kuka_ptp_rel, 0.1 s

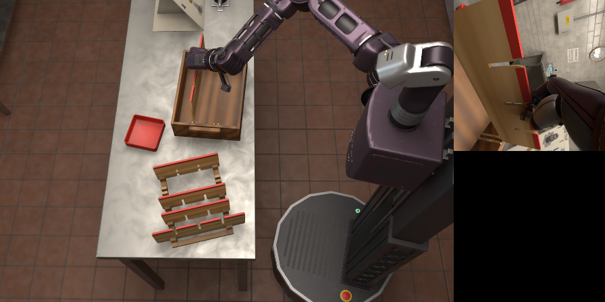R joints 97 43 -124 98 29 -62 63, 601 -258 186, 20 -55 -81, 97 21 10, 0, tips 13 32 104, 20 43 106, 5 44 105, -9 36 47, -18 35 43. Torso joints 795. Base. Camera 261 528 1370, 14 -40 -91, -97 -25 -4

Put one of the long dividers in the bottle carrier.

PTP_REL {A1 -0.50, A2 -0.13, A3 0.03, A4 -0.33, A5 -0.39, A6 0.14, A7 0.27}
